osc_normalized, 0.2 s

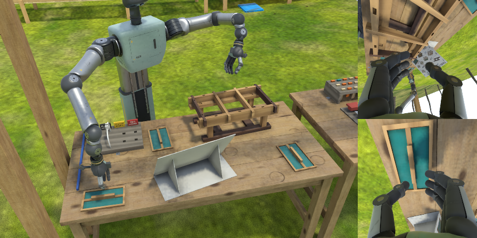R 547 -539 105, 0 0 -100, -89 46 0, 34, tips 0 -27 145, 23 25 146, 0 25 146, -23 25 146. L 454 403 381, 30 -49 -82, 95 8 29, 34, tips 0 27 145, 23 -25 146, 0 -25 147, -23 -25 147. Base. Camera 1675 -767 1251, -69 43 -59, 56 82 -6

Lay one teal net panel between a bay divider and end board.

[-0.002, -0.002, 0.000, 0.000, 0.000, 0.000, 0.47, 0.000, 0.000, 0.000, 0.000, 0.000, 0.000, 0.000, 0.000, 0.000, 0.000, 0.000, 0.000, -0.002, -0.004, 0.002, 0.000, 0.000, 0.000, 0.46, 0.000, 0.000, 0.000, 0.000, 0.000, 0.000, 0.000, 0.000, 0.000, 0.000, 0.000, 0.000, 0.014, -0.167, -0.001]
